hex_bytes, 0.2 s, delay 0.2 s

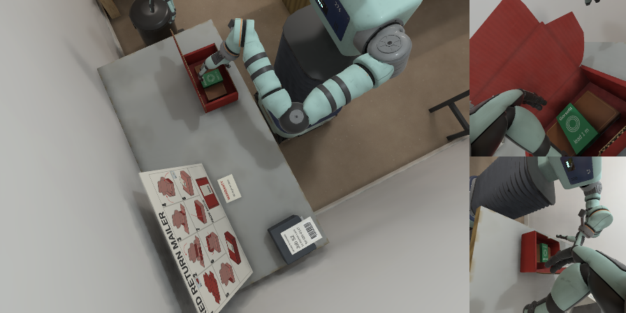R -246 808 639, -20 92 -35, 88 1 -47, 63, tips 13 2 104, 18 77 105, 3 77 105. L -69 874 463, -1 100 1, 91 1 40, 81, tips 13 14 102, 18 -92 103, 3 -93 103. Base. Camera 1772, 0 98 18, 100 0 0

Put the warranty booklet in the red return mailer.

8017F98058008008003A6800800800800800800800800800800800800800800800008800800800800800800800800800800800800
